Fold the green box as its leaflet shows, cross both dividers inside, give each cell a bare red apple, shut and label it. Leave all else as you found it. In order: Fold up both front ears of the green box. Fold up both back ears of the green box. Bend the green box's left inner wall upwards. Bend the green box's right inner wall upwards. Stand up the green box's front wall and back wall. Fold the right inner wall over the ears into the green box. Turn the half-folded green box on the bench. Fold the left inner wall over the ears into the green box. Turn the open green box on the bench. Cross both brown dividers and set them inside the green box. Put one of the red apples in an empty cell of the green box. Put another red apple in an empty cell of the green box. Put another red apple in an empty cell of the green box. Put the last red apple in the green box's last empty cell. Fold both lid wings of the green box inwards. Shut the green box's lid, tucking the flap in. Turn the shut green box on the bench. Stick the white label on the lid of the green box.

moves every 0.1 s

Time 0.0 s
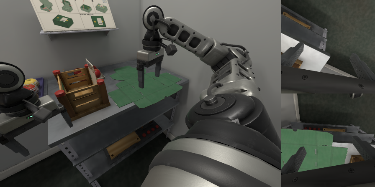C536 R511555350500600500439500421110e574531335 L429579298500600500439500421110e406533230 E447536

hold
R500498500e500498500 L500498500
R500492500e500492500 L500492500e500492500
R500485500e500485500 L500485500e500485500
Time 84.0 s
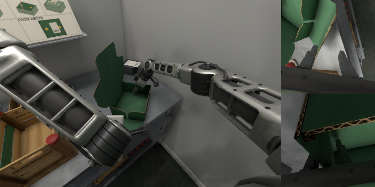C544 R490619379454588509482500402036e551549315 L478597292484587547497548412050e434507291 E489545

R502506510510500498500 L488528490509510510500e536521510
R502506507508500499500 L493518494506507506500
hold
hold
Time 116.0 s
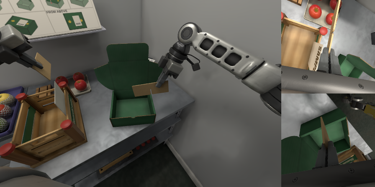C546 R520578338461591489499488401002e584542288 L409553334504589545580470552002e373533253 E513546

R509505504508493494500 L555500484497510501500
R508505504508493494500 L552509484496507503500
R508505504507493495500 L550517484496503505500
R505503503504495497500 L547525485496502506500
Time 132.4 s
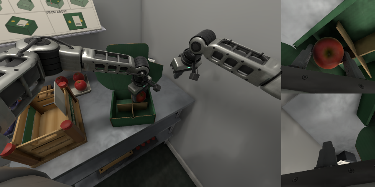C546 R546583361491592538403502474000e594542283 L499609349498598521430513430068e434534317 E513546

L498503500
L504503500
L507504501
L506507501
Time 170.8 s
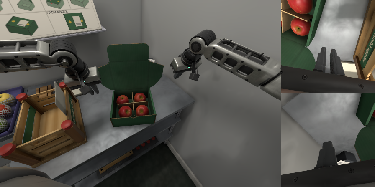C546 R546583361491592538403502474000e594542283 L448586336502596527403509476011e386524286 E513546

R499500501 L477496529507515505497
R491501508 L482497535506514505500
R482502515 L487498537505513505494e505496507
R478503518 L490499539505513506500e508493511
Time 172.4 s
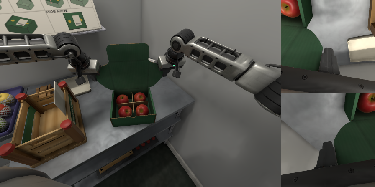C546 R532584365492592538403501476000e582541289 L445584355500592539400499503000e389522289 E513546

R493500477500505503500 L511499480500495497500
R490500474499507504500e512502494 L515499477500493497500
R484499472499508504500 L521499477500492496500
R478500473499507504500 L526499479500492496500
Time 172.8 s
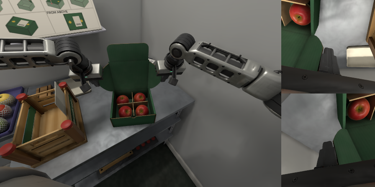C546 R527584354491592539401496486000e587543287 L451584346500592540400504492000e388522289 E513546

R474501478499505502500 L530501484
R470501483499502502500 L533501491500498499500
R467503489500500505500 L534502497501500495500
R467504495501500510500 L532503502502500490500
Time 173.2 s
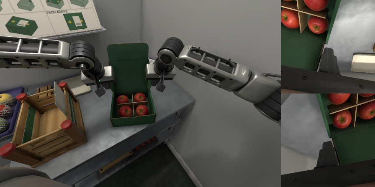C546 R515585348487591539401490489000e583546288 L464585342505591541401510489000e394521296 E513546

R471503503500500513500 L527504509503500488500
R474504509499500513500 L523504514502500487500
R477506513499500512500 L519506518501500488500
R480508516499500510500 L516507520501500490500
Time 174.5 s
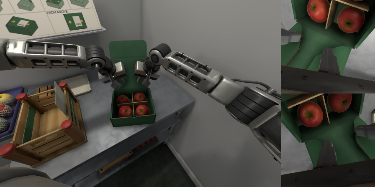C546 R498590359464586537407466489000e570552290 L478590357526586544406534490000e401525302 E513546

hold
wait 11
R501500498 L499499498
R508495486 L495495485
R518491474499500500500e531500492 L489490471500500499500
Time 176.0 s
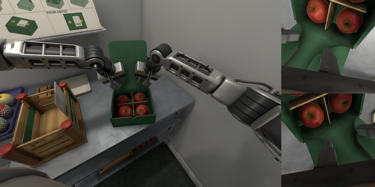C546 R500589357464586537407466489000e573552289 L477589355526586544406534490000e399525300 E513546

R529488471497499502500e539499488 L478488464498501497500
R538487476494498504500 L468488468495502495500
R544484492491497506500 L459485483492503492500
R543481506489496508500 L457481497491504490500
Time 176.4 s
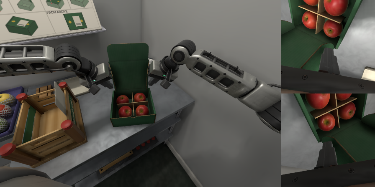C546 R515583348459586530409460490000e588552284 L464583343534586538409540490000e385526285 E513546

R527486508493497506500 L472486503494503492500
R509495503 L490494502
R501500500
hold
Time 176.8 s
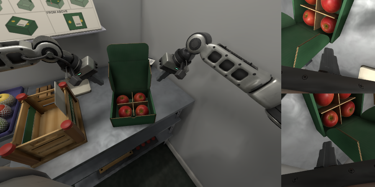C546 R522579350454585523411455490000e591550283 L457579343541586532412546490000e381527278 E513546

hold
R502501500495506502500 L495487512497504498500
R505501500491512504500 L491472523493508495500
R506502500489514505500 L491465529492510493500
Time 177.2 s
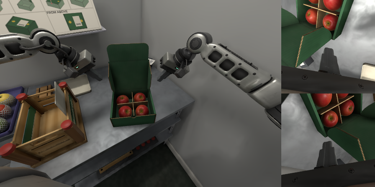C546 R523580350453586522412452501000e590551283 L455574348545586526413548493000e382526280 E513546

R506502500489514505500 L495465529492510492500
R505502499489514504500 L502465530492506491500e520487527
R506502499489515504500 L509465531493503490500
R506502499489515504500 L518467528494501491500
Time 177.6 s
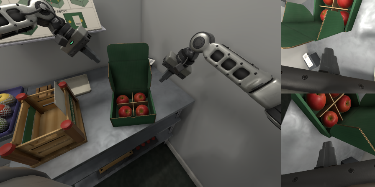C546 R525580350452586518419449527000e591551282 L455558361558581511419559495000e390521291 E513546

R505502500489514504500 L526472522495500492500
R504503500489514503500 L533478514497500494500
R504503500489515503508 L535483506499499496500
R504503500489515503500e501498500 L537486501
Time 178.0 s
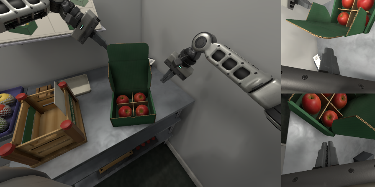C546 R527581350451586514430451552006e590552282 L468548367565576506425566492000e400518300 E513546

R504503501490513503500 L536488499501500498500
R502502501494508502500 L523493499
R500501500
hold
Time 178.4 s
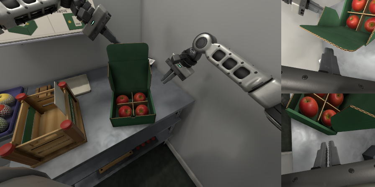C546 R528582350450586512439455565006e590551282 L478545367566574507426567492000e404516303 E513546

L499500500
R501500500499501500510 L501500498
R501502501495506501500 L504500487500500502500e494495494
R501503502491512502513 L508500474500500504500e490492490
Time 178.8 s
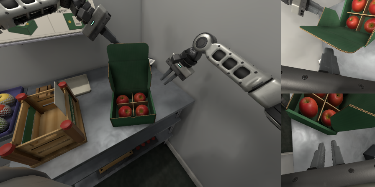C546 R528582350450586511442457569016e590551282 L479545365566575507425566492000e403515302 E513546

R501503501489514502500 L510501467499500505500
R501504502489514502510 L510504465499500507500
R500505503489514502500 L511507465499500509500
R500505503489515502511 L511508465499500509500
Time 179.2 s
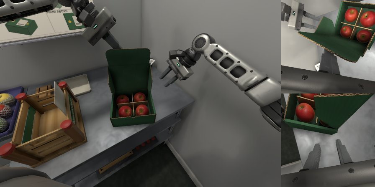C546 R529584351449586508459468586036e588551283 L483547350558581506419558492000e399512298 E513546

R499505503489515502500 L511510465499500509500
R499505503489515502510 L510513465498500509500
R498505503489514502500 L510515466498501509500e504490500
R499505503489514502510 L510517467499501510500
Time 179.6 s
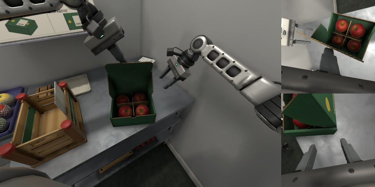C546 R528586352448585505480483596057e585552285 L488552336546588505412547491000e400509297 E513546

R499505503489514502500 L510519469499500510500
R498505503488514502510 L509521470499500509500
R498505504488514502500 L508524471499500509500
R498504504489514502510 L508526473498500509500
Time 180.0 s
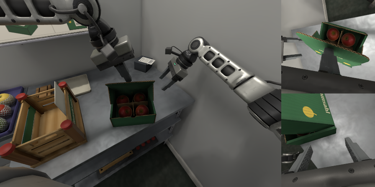C546 R527589354446584501502500600077e582552286 L491561322533594504406533490000e404506300 E513546

R499504503489514502500 L508528475498500509500
R499505503488514502511 L506530476499500509500e521493511
R498505503488514502500 L505532477499500509500
R498504503488514503510 L504532479499500509500
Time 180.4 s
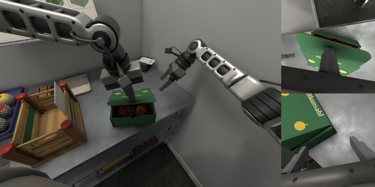C546 R527590355444583498520515597098e578551287 L494572313522598503403522490000e413504305 E513546

R498504503488514503500 L502534480499500509500
R498505503488514502500 L501535482499500509500
R498504503488513502500 L500536483498500509500
R498504503488513502500 L499536485499500508500
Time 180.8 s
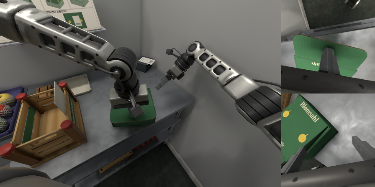C546 R526592356440579495540536585108e575551289 L495589304506600501401506490000e425507311 E513546

R498504504488513502500 L499534488499500506500e525511510
R495504503489512503500 L500532490500500504500
R479502500493508502500 L500533493503500502500
R461502497 L500536495506500501500
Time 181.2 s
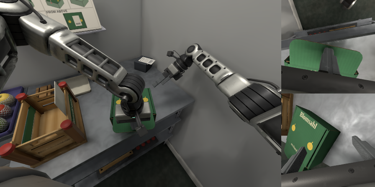C546 R522594357436576493551549570108e570551290 L495603300499600502401500489000e434512315 E513546

R452502495e483502502 L499539498509500501500
R454503494 L499540500509500501500
R465506493500500500500 L499527507506500500500
R476510493 L498510515
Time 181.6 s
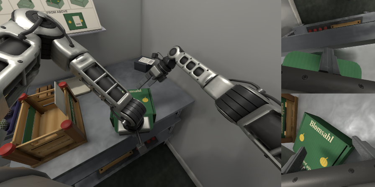C546 R503595355436577493552549570108e563553291 L494618300498599513401500490000e442521318 E513546

R488508496 L498498519e488501499
L499492519e483501499
L499487517e485497498
L500483514e490492497
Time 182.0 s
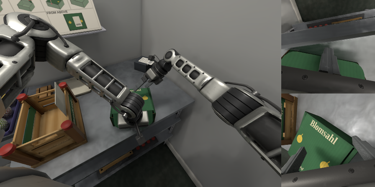C546 R501598354436577494552548570109e562554290 L494617306498599513401500489000e437522317 E513546

L500479512499500500500
L500477510497500499500
L500475509495500499500
L500476509494500499500
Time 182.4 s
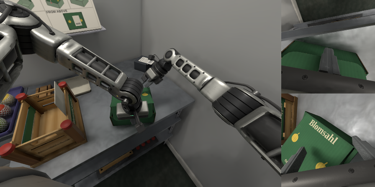C546 R500597354436577494552548571109e562554290 L493608309499600510401500489000e432516316 E513546

L499482513493500499500
L499490516494500499500
L499495512496500499500
hold
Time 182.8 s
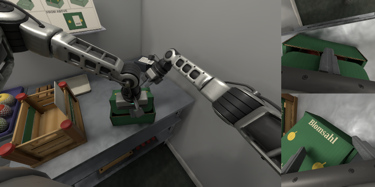C546 R500597354436577494552548571109e562554290 L493602314500600500401500489000e428515315 E513546

hold
hold
R500504500 L500500502500501500500
R500508501 L500500503
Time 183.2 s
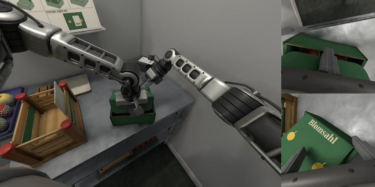C546 R500598354436577494552548571108e561554290 L493602315500600500401500490000e428515315 E513546

R500511501499501500500
R501511500 L500499500
R501512499 L500496495501500500500
R501512499 L501492491
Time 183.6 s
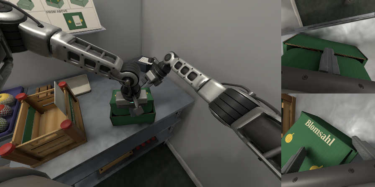C546 R500601355436576494552549570108e559554290 L493601315500600500400500490000e428515314 E513546

R501513499 L501488490
R501513499 L501486493
R501512500 L500489502
R501512500 L499495511e499496499
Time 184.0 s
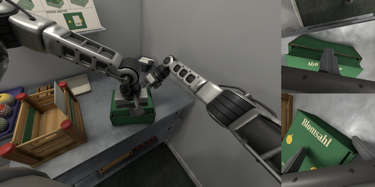C546 R500605355436576494552549570109e558556290 L493597312500600500400500490000e427512314 E513546

R501511500 L498504519e499500500
R501508500 L497512522
R501506500 L498517515
L499517507
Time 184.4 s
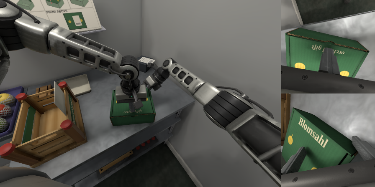C546 R500608354436577494552549570109e557556290 L492600320500600500400500490000e427514314 E513546

L500513501
L500507500
L501503500
hold
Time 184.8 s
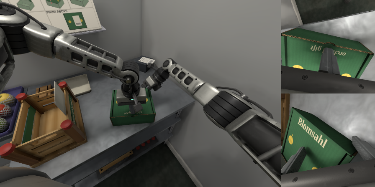C546 R500609355436577494552549570109e557556290 L492604320500600500401500490000e428516315 E513546

hold
R502488503 L507491494503499495518
R504476505 L514483489507499489534
R507466505 L517485484509498487500
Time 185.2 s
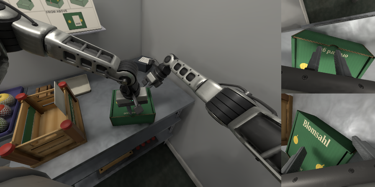C546 R501602356436577494552549570108e557554290 L496599317510599507401511489034e426515314 E513546

R510465504500500500492 L517493482509498486517
R515463504 L517499483509498486500
R516463503501499500495 L515505485508498485510
R514473505506496497500 L512517492508498485500
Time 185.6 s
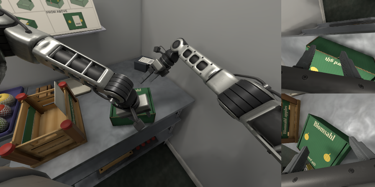C546 R507586357437577495552547571095e563549292 L503600310530593520406533489057e423517313 E513546

R509487509511494493495e506487502 L508528499508499486503
R507494511514493491500 L504530508507499489500
R507495511515493492495 L502525514505498493500
R508494511515492492500 L504515516503496496500
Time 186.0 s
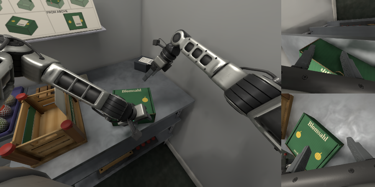C546 R511584362446584505548525584085e566545292 L505612314542586528412546490060e419531313 E513546

R509494512515492491495 L507505516501492499500e509507503
R508493512515493491500 L511500519501487500500e518504506
R507494512514493492497 L514499524501483500500e522505507
R506495510512494494500 L512500522500484500500e519505506
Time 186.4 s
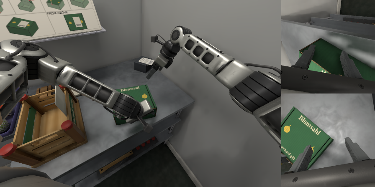C546 R514582366455588517541503591077e569543292 L509613321537586536415547476060e425535315 E513546

R504497507509496495500 L508500518500487500500e515504504
R504496506507496496500 L506499516500489500500e513502503
R503495506507496496495 L506499516500490500500
R504497506508497496500 L505501516500490500500
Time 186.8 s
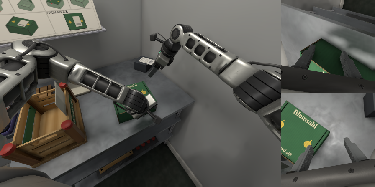C546 R516579370460588526534487593072e570542292 L512612329529586542421547460060e431535317 E513546

R504496506508497496500 L505500516500489500500
R504497506507496496500 L504500515500489500500
R503496506508496495493 L504500516500489500500
R504495508510495494500 L503500521501487500500
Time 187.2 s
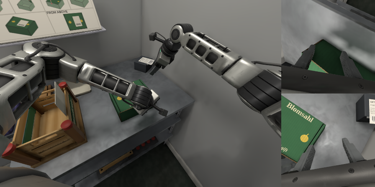C546 R517578372465587535528474592065e572542292 L514612336522586546429547447060e435537317 E513546

R506493511513493493495 L502500524501485500500
R506493512515493492500 L501500521500487500500
R505494511515493491496 L501499512500491500487
R504494510515493491500 L500490496500495500500
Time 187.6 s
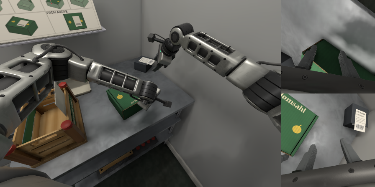C546 R520575377471582550513452587056e575542291 L515612343513586550439547436047e440538318 E513546

R503493510515492492496e509498498 L500480480500498500484
R502494509515492492500e509498498 L491469474
R502495509515493492497 L480463477500501500491
R500495509515493492500e504502499 L471464486499500498500e464475494
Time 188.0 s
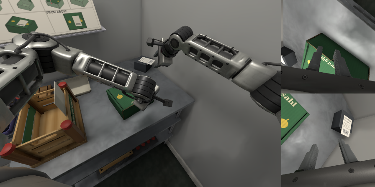C546 R521572381474572564497433574049e579541290 L509598333514586550440547436028e435532318 E513546

R499496509514493492496e505501498 L464472495497500496493
R498496509515493491500 L459483506493500492500
R496498510515493491492 L457492515491500489493
R487500513515492492500 L456495521491500488500
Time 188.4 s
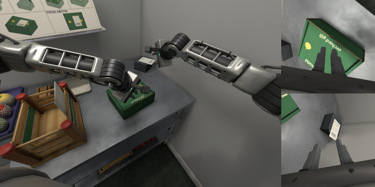C546 R519571385475560576480420557037e581542289 L492591337525588541446548431014e411527309 E513546

R477506515515492492496 L455498522491500488495
R466513513515493492500 L455499522491500488500
R458518510514493492497 L455498522491500488493
R454522507514493492500e461517504 L456497523491500489500
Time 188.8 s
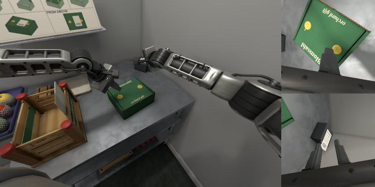C546 R504577391472546584465413535030e570548291 L473590347540587529455547424000e392529294 E513546

R456521506514494492500e460516501 L459497521492500489500
R472513503509496495500 L475498513495500493500
R490504501 L491500504
hold
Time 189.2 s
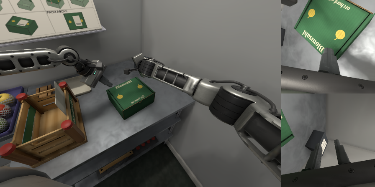C546 R494581392470539587458413524030e559552291 L463590351548585524459546421000e387530288 E513546

R501500500
hold
hold
R502500500
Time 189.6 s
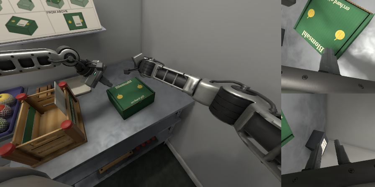C546 R494581392470539587458413524030e559552291 L464590351547585524459546421000e387530288 E513546

L501500500 B500500501
R502500500 L501500500 B500500503
R502500500 L502500500 B500500505
R503500500 L503500501500501500500 B500500506
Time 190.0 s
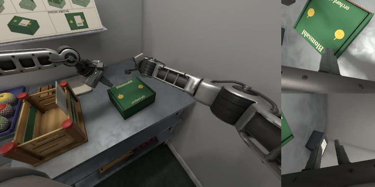C546 R495581392471539587458413524030e560552291 L464590351547585524458546421000e387530288 E513546

R504500500500501500500 L504500501 B500500507
R507500501 L505500501500501500500 B500500508
R508500501500502500500 L506500502500501500500 B500500509
R510500500 L507500502500502500500 B500500510
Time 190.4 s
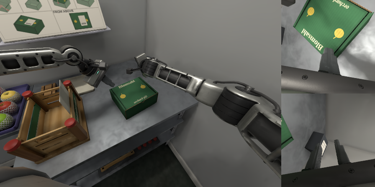C546 R498581392472539588458413525030e561552291 L466590352548585523457546422000e388530290 E513546

R511500500500502500500 L508500502500502500500 B500500512
R512500500500502500500 L509500502500502500500 B500500514
R513500500500502500500 L510500503500502500500 B500500515
R515500500500503500500 L512500503500502500500e507497509 B500500515
